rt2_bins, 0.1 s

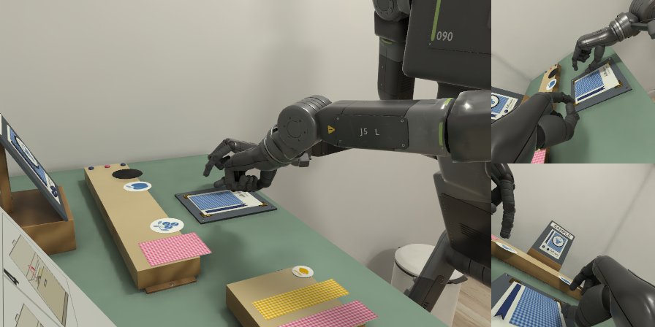R 421 -314 49, 77 0 -64, 63 -11 77, 12, tips 15 28 125, 15 66 125, 7 44 74, -10 40 66, -22 39 59. L 441 -103 74, 3 -12 -99, -25 96 -12, 0, tips 33 -78 95, 29 -110 122, 5 -41 64, -10 -38 59, -22 -38 55. Base. Camera 810 545 402, -46 -83 -32, -88 47 4

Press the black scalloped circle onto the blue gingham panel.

0 139 115 127 128 128 128 223 128 128 128 128 128 128 128 128 128 128 128 128 128 128 128 131 133 131 128 128 128 255 128 128 128 128 128 128 128 128 128 128 128 128 128 128 128 128 128 128
